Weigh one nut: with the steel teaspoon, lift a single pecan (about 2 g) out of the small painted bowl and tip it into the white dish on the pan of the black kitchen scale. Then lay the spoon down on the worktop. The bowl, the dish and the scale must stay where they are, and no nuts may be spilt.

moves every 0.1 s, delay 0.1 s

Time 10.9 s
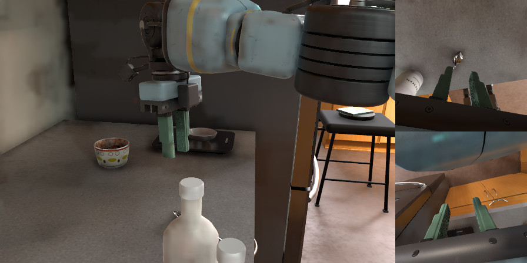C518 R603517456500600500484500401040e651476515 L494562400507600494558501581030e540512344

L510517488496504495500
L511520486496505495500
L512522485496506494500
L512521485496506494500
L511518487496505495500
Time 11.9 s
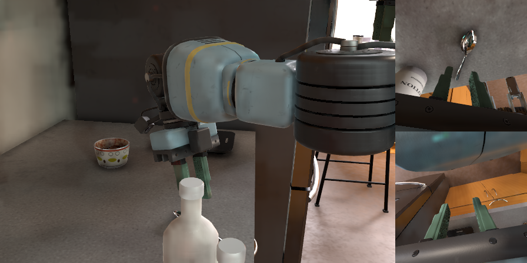C518 R603517456500600500484500401040e651476515 L504579388521596480570500571030e538522337

hold
hold
L500504501501500501488
L501508501503501503500
L501514501505501505500e497503485
L500518502506501506500
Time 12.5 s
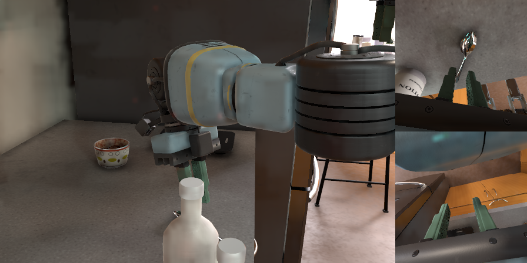C518 R603517456500600500484500401040e651476515 L504581388519597482571500571018e538523334

L501519502505501505500
L501518502504501504500
L500514501
L500511500501500501500
L500508500
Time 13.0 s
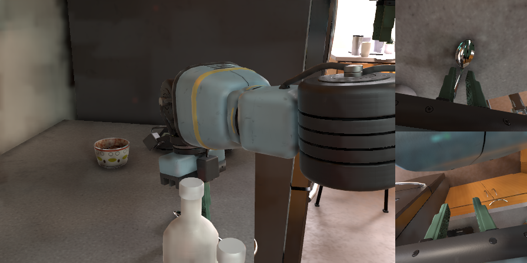C518 R603517456500600500484500401040e651476515 L504591389511599489572500570018e537527328

L500505500
L500503500500500500482
hold
hold
hold
